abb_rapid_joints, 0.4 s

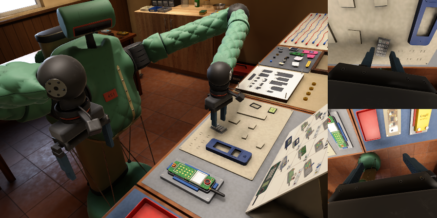R joints -1 117 21 122 -57 91 -142, 529 -439 259, 0 0 -100, 0 -100 0, 110. L joints 111 42 -105 124 -78 80 -116, 609 95 44, 0 0 -100, -26 -96 0, 43. Torso joints 493. Camera 954 -671 659, -53 65 -54, 81 57 -11
T_ROB_R: MoveAbsJ [-0.9,116.6,21.3,122.5,-57.1,91.0,-142.0], vmax, fine, tool0;
T_ROB_R: g_MoveTo 110.0;
T_ROB_L: MoveAbsJ [110.7,41.7,-105.2,124.0,-78.2,80.4,-115.9], vmax, fine, tool0;
T_ROB_L: g_MoveTo 43.0;
Set_torso [493.1];

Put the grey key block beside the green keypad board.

T_ROB_R: MoveAbsJ [-1.0,116.7,21.4,122.5,-57.1,90.9,-141.9], vmax, fine, tool0;
T_ROB_L: MoveAbsJ [109.3,41.6,-105.8,124.2,-79.9,79.6,-115.5], vmax, fine, tool0;
